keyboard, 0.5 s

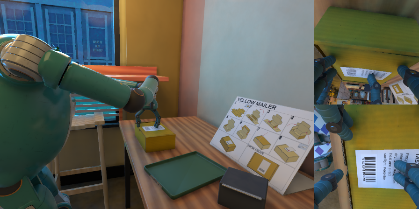R -47 301 924, -10 99 -3, 94 10 34, 83, tips 0 -47 145, 12 52 146, -12 53 146. L -43 305 1010, 24 76 -60, 92 3 40, 101, tips 0 60 145, 12 -58 146, -12 -58 147. Base. Camera 401, 1 20 98, 100 -3 0

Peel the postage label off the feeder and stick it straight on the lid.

R> a43 r1 s31 x13 index 0 -8 1 middle 0 -9 1 L> x15
